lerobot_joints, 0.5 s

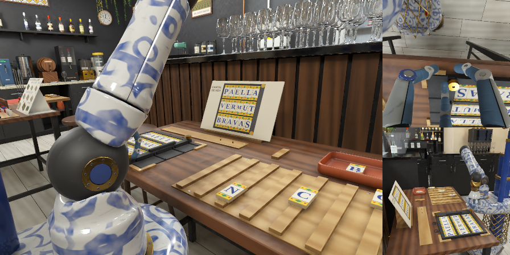R joints 8 34 78 123 -42 56 29, 272 294 26, 1 1 -100, 44 90 1, 38, tips 0 -26 147, 23 13 147, -26 12 147. Torso joints 390. Base. Camera -63 -344 291, 68 69 -25, 70 -71 -4
{"j1.pos": 8.2, "j2.pos": 33.9, "j3.pos": 77.5, "j4.pos": 123.0, "j5.pos": -41.5, "j6.pos": 56.1, "j7.pos": 28.7, "grip.pos": 27, "thumb_x.pos": 0.0, "thumb_y.pos": -25.8, "thumb_z.pos": 146.7, "index_x.pos": 23.1, "index_y.pos": 13.3, "index_z.pos": 146.9, "middle_x.pos": -26.5, "middle_y.pos": 12.0, "middle_z.pos": 147.1, "t1.pos": 389.6, "forward.pos": 0.0, "left.pos": 0.0, "turn_left.pos": 0.0}

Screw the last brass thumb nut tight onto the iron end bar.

{"j1.pos": 2.0, "j2.pos": 35.5, "j3.pos": 75.4, "j4.pos": 120.2, "j5.pos": -42.2, "j6.pos": 57.3, "j7.pos": 31.9, "grip.pos": 24, "thumb_x.pos": 0.0, "thumb_y.pos": -25.7, "thumb_z.pos": 146.7, "index_x.pos": 23.3, "index_y.pos": 13.2, "index_z.pos": 146.8, "middle_x.pos": -20.3, "middle_y.pos": 11.9, "middle_z.pos": 145.7, "t1.pos": 389.9, "forward.pos": 0.1, "left.pos": 0.1, "turn_left.pos": 0.0}
